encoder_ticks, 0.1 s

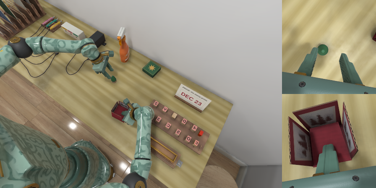R joints 60 35 -66 79 123 -85 132, 491 -119 900, -15 60 -78, 97 23 0, 0. L joints 88 25 -91 72 -110 74 -32, 600 93 983, 18 -32 -93, -84 -54 2, 46. Torso joints 368. Base. Camera 337 -372 1734, 34 28 -90, 66 -75 1
2727,2450,1295,2942,3446,1082,3547,0,3053,2338,1008,2873,794,2889,1682,46,368,0,0,2048

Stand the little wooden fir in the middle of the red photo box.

2725,2449,1294,2940,3444,1083,3546,0,3038,2334,1004,2844,789,2874,1677,46,368,0,0,2048
